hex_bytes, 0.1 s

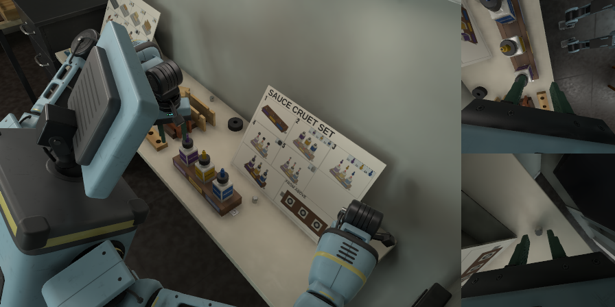R 290 850 403, -1 100 1, 15 1 -99, 36. L -159 709 722, 0 100 0, -98 0 -21, 50. Base. Camera 897, 1 73 68, 100 -1 0

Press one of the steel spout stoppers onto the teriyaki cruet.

800800800800800800ABF7CD84980C7FC80A7238C1800800800
